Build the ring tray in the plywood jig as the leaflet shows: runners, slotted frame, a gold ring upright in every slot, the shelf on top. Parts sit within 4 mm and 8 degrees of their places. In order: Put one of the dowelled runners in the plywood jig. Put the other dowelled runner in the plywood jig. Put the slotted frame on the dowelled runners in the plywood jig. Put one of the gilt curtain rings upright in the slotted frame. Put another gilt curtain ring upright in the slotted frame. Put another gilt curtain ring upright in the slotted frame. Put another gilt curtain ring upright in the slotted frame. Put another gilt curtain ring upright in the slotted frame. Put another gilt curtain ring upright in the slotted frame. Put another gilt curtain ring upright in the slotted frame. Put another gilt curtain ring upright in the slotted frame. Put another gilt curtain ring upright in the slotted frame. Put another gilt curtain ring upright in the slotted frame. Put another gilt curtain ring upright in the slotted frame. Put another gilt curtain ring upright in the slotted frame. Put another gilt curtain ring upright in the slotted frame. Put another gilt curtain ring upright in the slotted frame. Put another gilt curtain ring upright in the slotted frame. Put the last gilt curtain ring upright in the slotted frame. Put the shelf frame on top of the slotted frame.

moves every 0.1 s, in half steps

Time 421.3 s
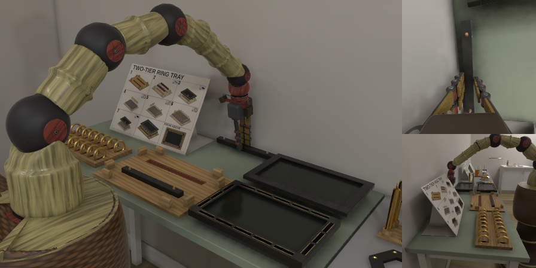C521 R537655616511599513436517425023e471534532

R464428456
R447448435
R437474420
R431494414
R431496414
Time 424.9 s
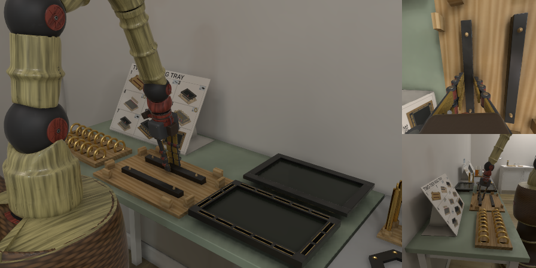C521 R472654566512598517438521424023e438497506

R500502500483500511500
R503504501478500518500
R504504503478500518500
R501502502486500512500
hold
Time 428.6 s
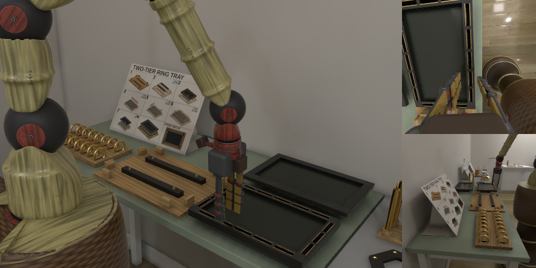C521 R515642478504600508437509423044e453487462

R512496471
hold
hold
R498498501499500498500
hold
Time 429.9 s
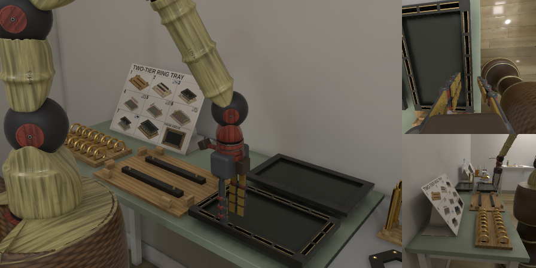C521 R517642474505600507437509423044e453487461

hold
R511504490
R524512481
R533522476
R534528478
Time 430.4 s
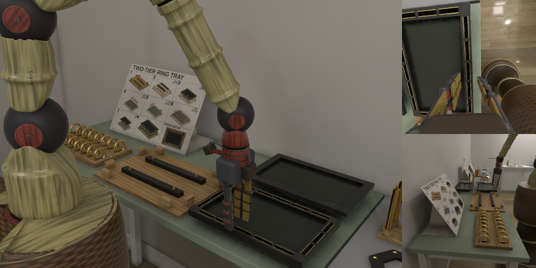C521 R521645471505600507437509423044e458490460

R520530487
R507524496
R498512501
hold
hold
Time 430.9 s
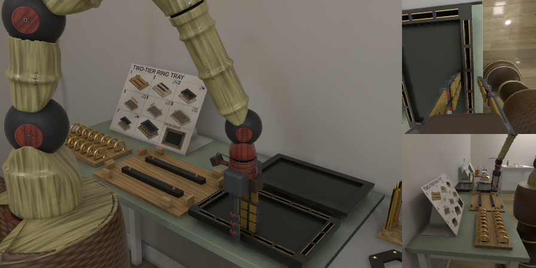C521 R524651470505600507437509423044e464494459

R497498499500500500460
R497498499500500500460
R497498499500500500460
hold
R496498500500500500460
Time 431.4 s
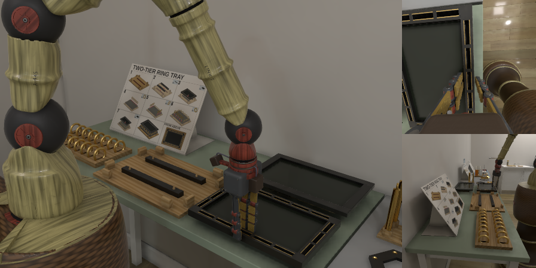C521 R524651470505600507437509423028e464494459

hold
hold
hold
hold
hold
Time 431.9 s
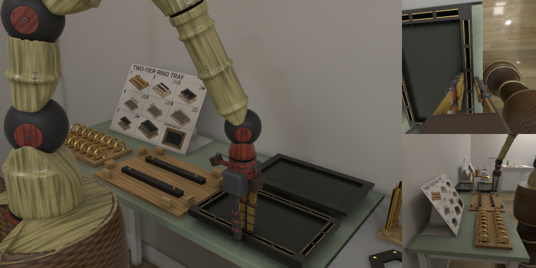C521 R524651470505600507437509423026e463494459

R499482503490500507500
R501464506481500516500
R505448509473500523500
R505442509472500524500
R505436506472500524500
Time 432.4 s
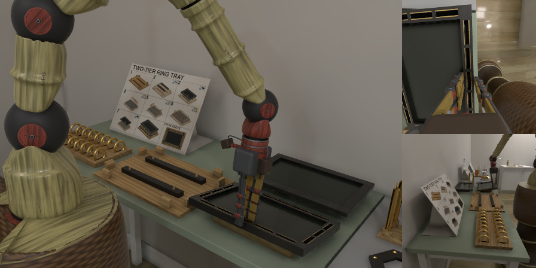C521 R525641471489599487437483424026e466493465

R505432504471500522500
R505430504472500521500
R504422507472500521500
R504420507473500523500
R505420509472500521500
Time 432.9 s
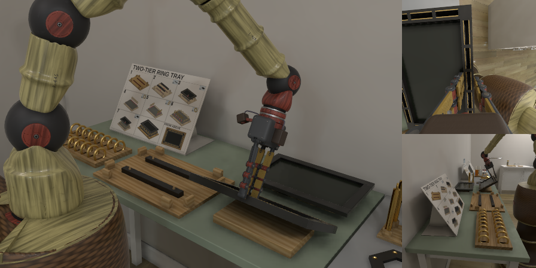C521 R526624472468587462445450433026e471494473

R507422510478500518500
R507420514482500514500
R497424524488500511500
R479434538492500506500
R452456556
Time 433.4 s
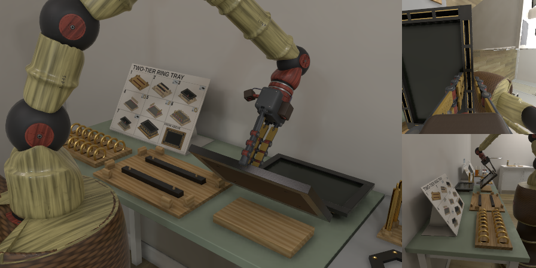C521 R525607479459576450451435441026e473495479

R430478570
R416494577
R417496579
R418498578
R418498578
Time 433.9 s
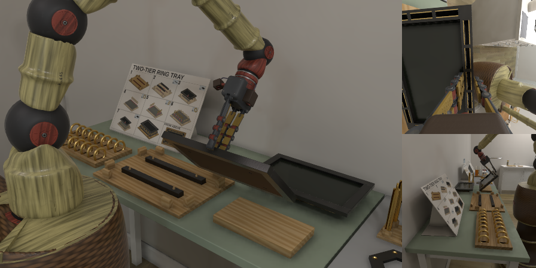C521 R505606498459576450451435441026e462491486

R417498579
R417496579
R417496579
R417496579
R417498579
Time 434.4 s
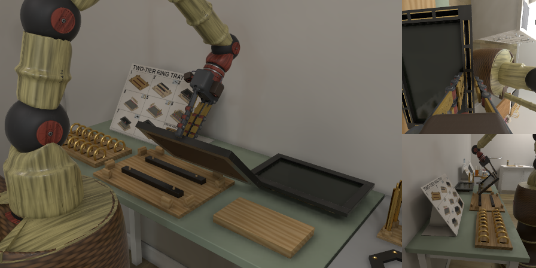C521 R484607519459576450451435441026e453489494

R418498578
R418498578
R420496577
R425496572
R432496564
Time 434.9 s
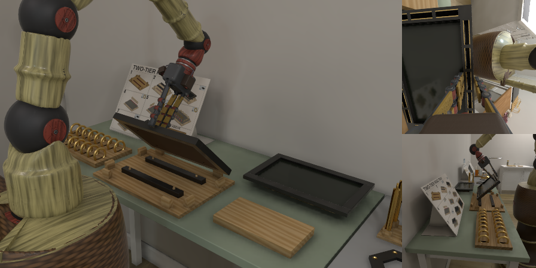C521 R463607538459576450451435441026e445490503

R447496550
R465496533
R485496514
hold
R501496497502500499500
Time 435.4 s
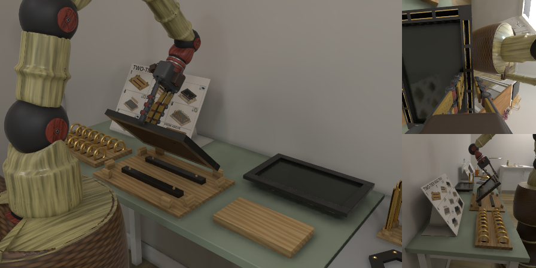C521 R457607544459576450451435441026e442491506

hold
R500498500
R505510504504500498500
R508526507505500497500
R512538510505500497500
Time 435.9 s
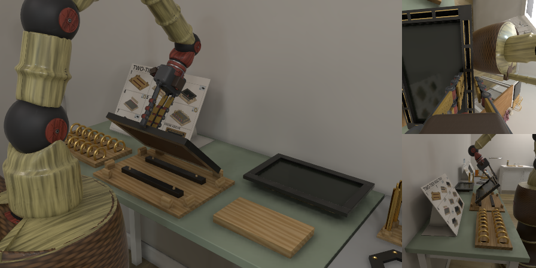C521 R457610545459577451451436441026e443492508

R512544510506500495500
R506546504509500491500
R497546495514500488500
R489544483520500485500
R486540478524500481500
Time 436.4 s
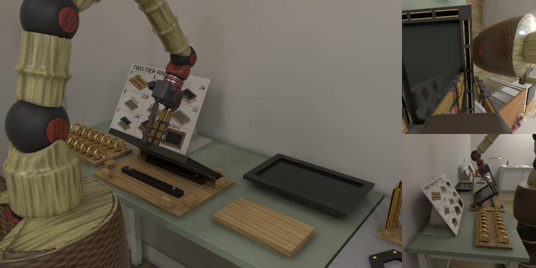C521 R457625545466585459446447434026e443494508

R484538477526500480500
R485538479524500481500
R485540480524500481500
R486542482524500481500
R487546484525500478500
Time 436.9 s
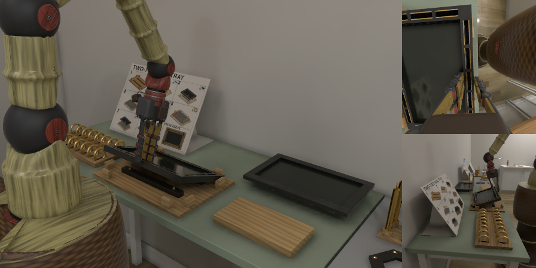C521 R453637539482596479439473426026e434488497

R490546485527500477500
R492546488528500476500
R493544490528500479500
R494536492522500482500
R496528493516500487518
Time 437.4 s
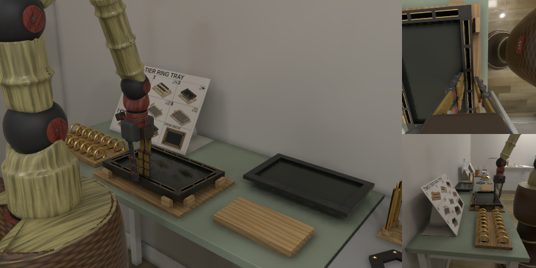C521 R451649536502600502436503423026e428488490

R497514495510500493500
R498504496
hold
hold
hold
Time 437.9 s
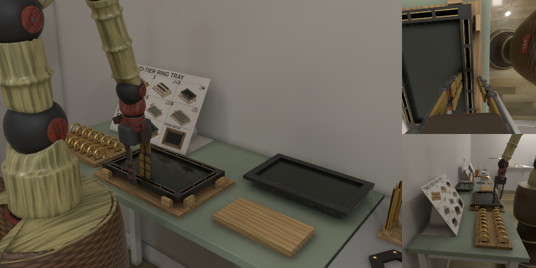C521 R451650537504600505437507423043e427488489

hold
hold
R497478495
R496456497498496501500
R489440517500484500500
R477442539500472500480
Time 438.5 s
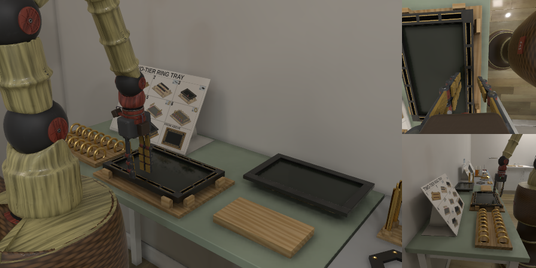C521 R450643538504600506440507420044e424485484

R468460566498460501500
R464480579498452501500
R463492586498446501500
R463494586501446502500
R462492584501446502500
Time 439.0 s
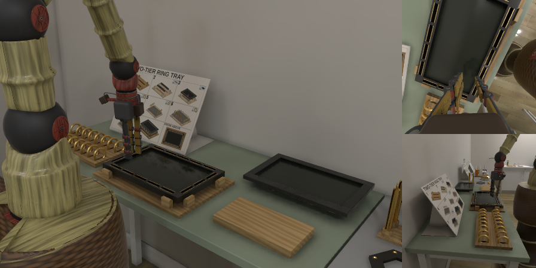C521 R441638558502600505478505403028e421485492

R461492583501446502500
R462490584501446502500
R462492584501446502500
R463492586501446502500
R462492584501446502500
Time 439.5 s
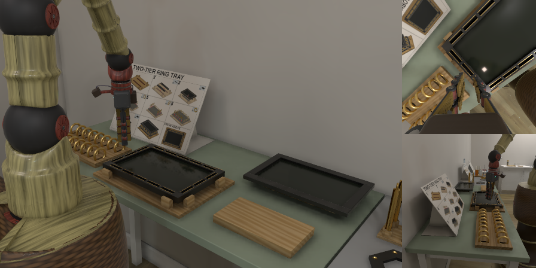C521 R431636580499600505525505403024e419490506

R462490584503446501500
R463494582503446501500
R468500577503448501500
R471508566501450502500
R481522541501456502500
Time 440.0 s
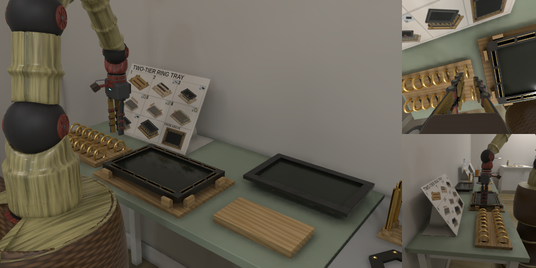C521 R422637601496600503566505425024e417498519

R491528518503466501500
R498522501503482501500
hold
hold
hold
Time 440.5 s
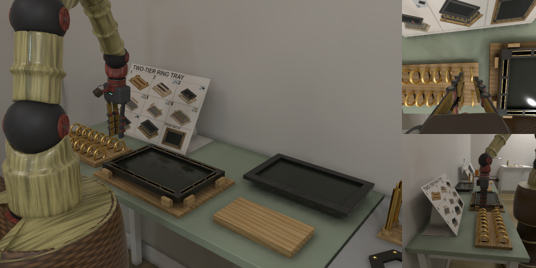C521 R421641604495600504577506437024e417501523

hold
hold
hold
R502496495
hold
hold
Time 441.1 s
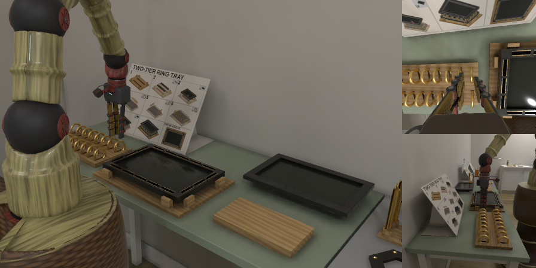C521 R421641603495600504577506436024e417501523

hold
R502510495
R504522494
R504532494499500498500
R503530496499500498492
R502528495
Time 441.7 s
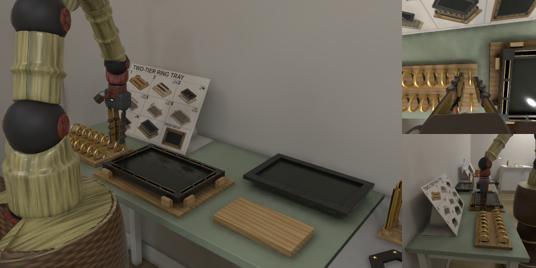C521 R422647603496600503577505436024e418504526

R500520496
R500510496
hold
hold
R501494497501500502484
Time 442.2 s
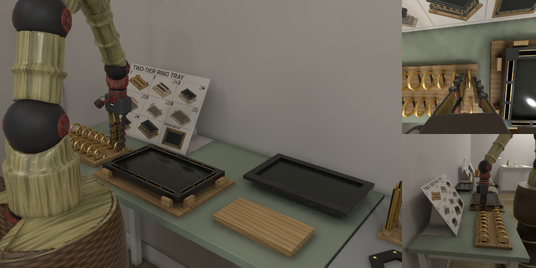C521 R422651603496600503577505436016e418506527

R501496497
hold
hold
hold
hold
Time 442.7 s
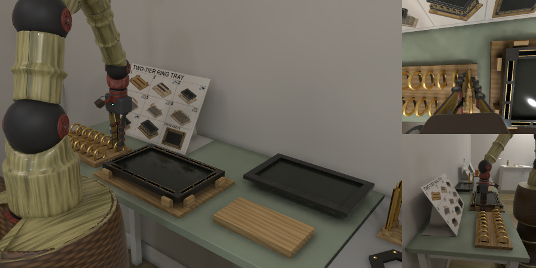C521 R422650603495600503577506436007e418505527

hold
hold
R499474498
R501448497502504499500
R503412496502520499500
R508394489500538500500
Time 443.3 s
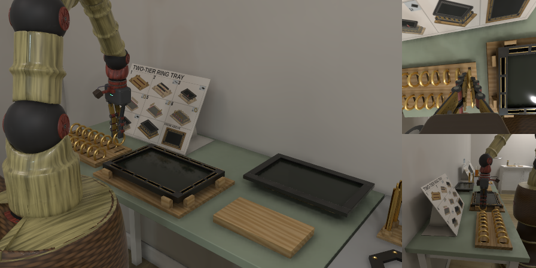C521 R422639603496600505571506430007e417500522

R534402478498548501500
R563432461498552501500
R592468446498552501500
R608488438497550499500
R612496434499548498500
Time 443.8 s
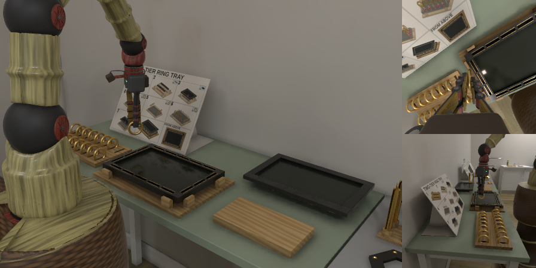C521 R442627591497600505534506406007e423491510

R610496434499548498500
R609496433499548498500
R610498434499548498500
R612498434499548498500
R613498435499548498500
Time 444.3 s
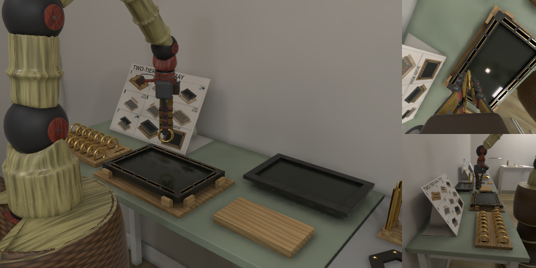C521 R470627575499600506492506400007e433489501

R612496434499548498500
R612496434499548498500
R612496434498548496500
R608500435498546496500
R589518445499544498500
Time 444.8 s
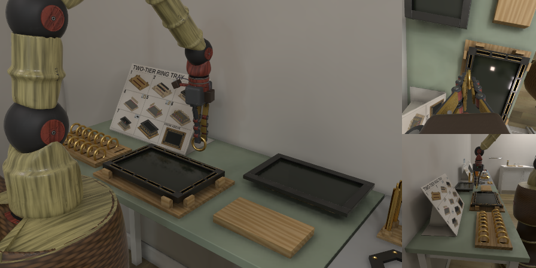C521 R498627559502600505452506412007e444489495

R565536460499542498500
R534548478499530498500
R512544492499518498500
R499528498
hold
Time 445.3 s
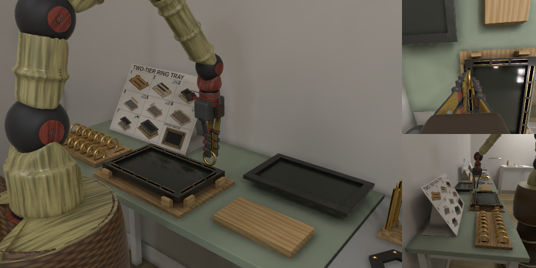C521 R505637556503600504437505423007e451494498

R499498498
hold
R499500498
R501510502
R500522504
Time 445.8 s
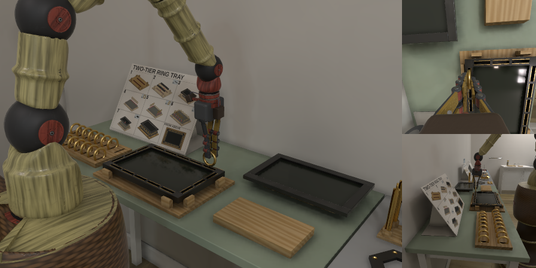C521 R504639556503600504437505423007e451495498

R499528503
R500522500500500500512
R498512496
hold
R498498496502500499500
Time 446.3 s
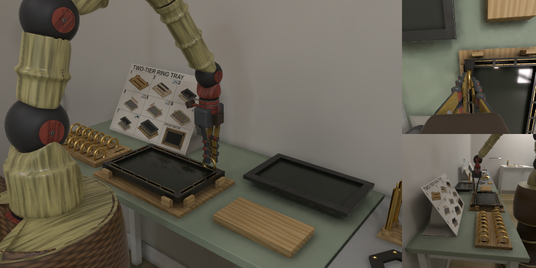C521 R504643557503600504437505423009e453497501

hold
hold
hold
hold
R501474497
R495450498500498500500
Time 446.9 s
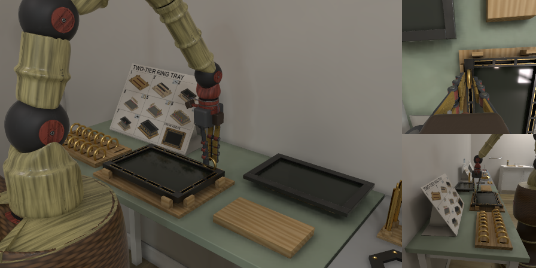C521 R504643557503600504437505423019e453497500

R470438507500486500500
R436448515500472500505
R404468527500458500500
R385488534500450500500
R377500536498446501500
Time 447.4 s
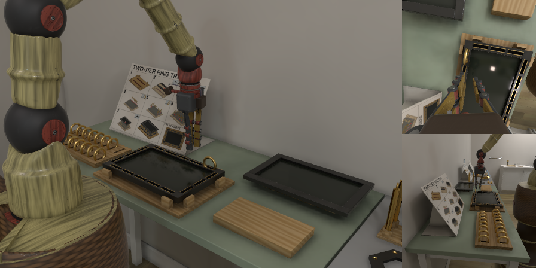C521 R487632562503600505459506409020e441490497

R377502536499446503500
R376502534501446502500
R375500533501446502500
R375500533501444502500
R376500534500444504500
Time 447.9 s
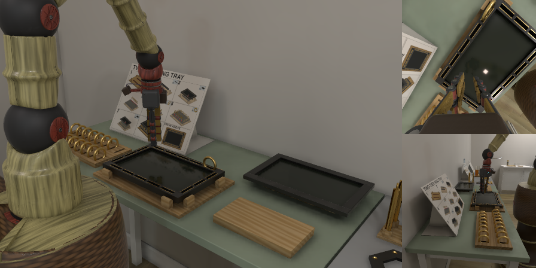C521 R455633571501600505506505400024e428488500

R376502534500446504500
R377500536501446502500
R374500535501446502500
R376500534501444502500
R381508532500444504500
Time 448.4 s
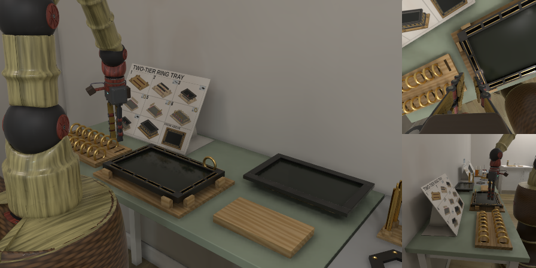C521 R423634581499600504552504415024e416489505

R396516529500448504500
R430528518502458504500
R466534508501470502500
R492526497501484502500
R499508498
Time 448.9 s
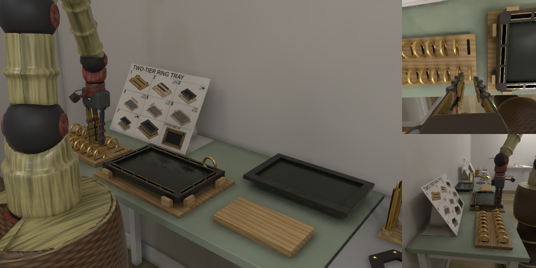C521 R408641585497600503577504436024e410494512

hold
R499496498
R499500498
R499510498
R501522497
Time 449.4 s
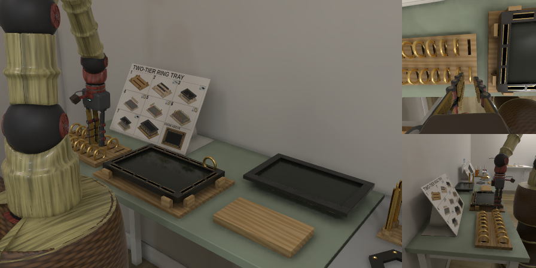C521 R408642585496600503577505436024e411494513

R501532497
R501532497500498500492
R500528496
R500520496
R501510497
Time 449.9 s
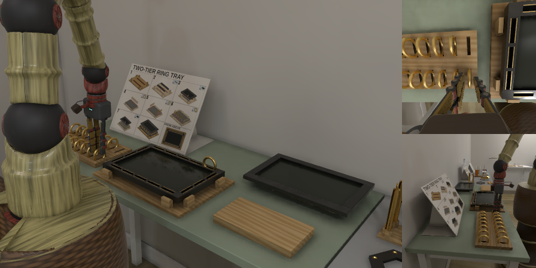C521 R408650585496600503577505437024e411498517

hold
hold
R500496496500500500484
hold
R499496498
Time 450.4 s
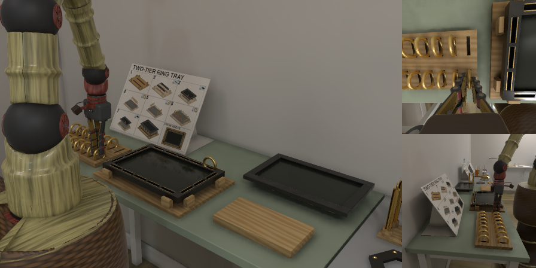C521 R408651585496600503577505437007e411499518

hold
hold
hold
hold
hold
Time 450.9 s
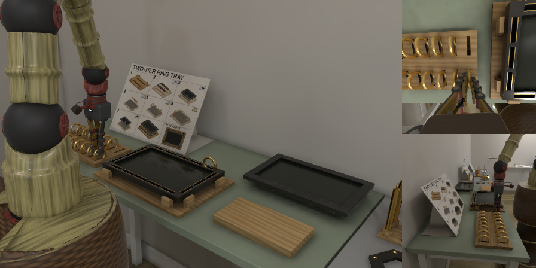C521 R408651585496600503577505437007e411499518

R501472497501502502500
R501444497501508502500
R504406495502524499500
R512392492500542500500
R544404489500552500500
